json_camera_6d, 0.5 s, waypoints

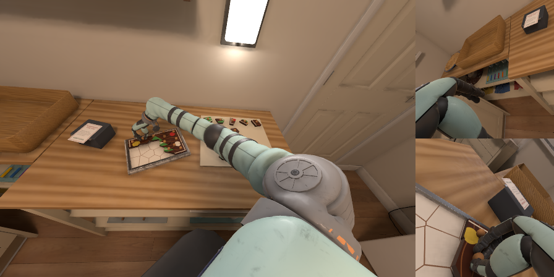R -320 -4 683, -9 67 73, -99 -1 -12, 7, tips 13 30 104, 20 49 105, 5 49 105. L -542 249 78, -9 67 73, 67 59 -46, 81, tips 13 10 103, 18 -89 104, 3 -90 105. Base. Head -42 42. Camera 577, 9 -67 -73
{"right": {"position": [-0.320, -0.004, 0.683], "rotation": [0.072, 0.741, -0.668, -0.993, -0.008, -0.116], "gripper": 0.007, "thumb": [0.013, 0.030, 0.104], "index": [0.020, 0.049, 0.105], "middle": [0.005, 0.049, 0.105]}, "left": {"position": [-0.542, 0.249, 0.078], "rotation": [0.741, -0.446, 0.502, 0.665, 0.590, -0.458], "gripper": 0.081, "thumb": [0.013, 0.010, 0.103], "index": [0.018, -0.089, 0.104], "middle": [0.003, -0.090, 0.105]}, "base": [0.000, 0.000, 0.000], "head": [-0.737, 0.727]}

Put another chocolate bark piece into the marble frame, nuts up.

{"right": {"position": [-0.326, 0.000, 0.694], "rotation": [0.071, 0.742, -0.667, -0.993, -0.008, -0.115], "gripper": 0.000, "thumb": [0.013, 0.039, 0.101], "index": [0.019, 0.045, 0.103], "middle": [0.005, 0.044, 0.103]}, "left": {"position": [-0.541, 0.249, 0.078], "rotation": [0.741, -0.445, 0.503, 0.665, 0.591, -0.457], "gripper": 0.081, "thumb": [0.013, 0.010, 0.103], "index": [0.018, -0.089, 0.104], "middle": [0.003, -0.090, 0.105]}, "base": [0.000, 0.000, 0.000], "head": [-0.736, 0.727]}
